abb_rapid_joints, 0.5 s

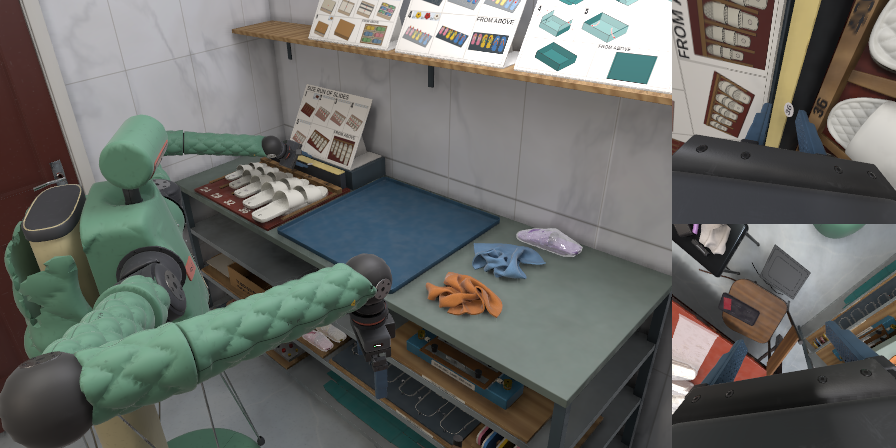R joints 22 114 -16 125 113 -83 26, 491 -552 275, 0 0 -100, 0 100 0, 110. L joints 81 103 -93 104 -136 36 -33, 622 893 109, 71 40 -57, -50 -28 -82, 35. Torso joints 592. Base. Camera 297 -1325 1043, 17 86 -49, 97 -23 -8
T_ROB_R: MoveAbsJ [21.7,114.2,-16.1,125.3,112.6,-82.9,26.0], vmax, fine, tool0;
T_ROB_R: g_MoveTo 110.0;
T_ROB_L: MoveAbsJ [81.5,103.4,-93.2,104.1,-135.5,35.8,-33.2], vmax, fine, tool0;
T_ROB_L: g_MoveTo 35.2;
Set_torso [591.6];
Set_base [0.0,0.0,0.0];

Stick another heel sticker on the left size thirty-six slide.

T_ROB_R: MoveAbsJ [21.8,114.2,-16.2,125.3,112.6,-82.9,26.0], vmax, fine, tool0;
T_ROB_L: MoveAbsJ [81.2,102.5,-93.5,102.7,-135.8,35.1,-32.9], vmax, fine, tool0;
